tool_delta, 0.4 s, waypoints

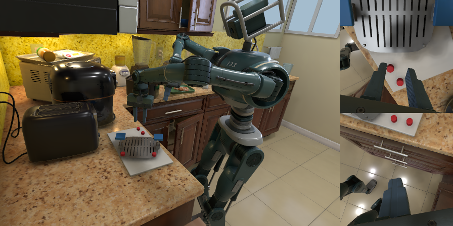R 8 400 1048, -20 90 -39, -89 0 46, 0. L -106 440 850, -1 100 -1, -99 0 15, 31. Base. Camera 549, 3 42 91, 100 -8 0

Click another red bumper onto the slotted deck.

R500500500500500500501 L460494544500499498500 B500500500
